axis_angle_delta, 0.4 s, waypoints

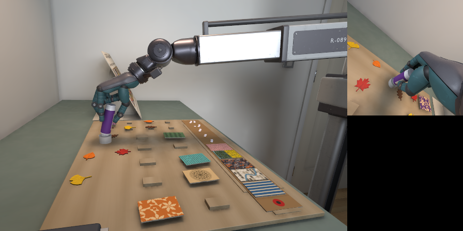R 846 -201 943, 18 -1 -98, 98 -12 18, 19, tips 15 27 122, 23 61 122, 6 61 123, -8 29 64, -17 31 56. Base. Camera 880 365 1100, -37 -89 -26, -93 36 5

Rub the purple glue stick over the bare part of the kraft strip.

position: 0.4 -0.2 -0.6; rotation: 0.30 0.95 -0.06 6.6; gripper: 0.4; thumb: 0.1 1.8 -0.5; index: -0.1 -0.9 -0.3; middle: -0.1 -0.9 -0.3; ring: 0.0 0.0 -0.1; little: 0.0 0.0 0.1
base: 0.0 0.0 0.0
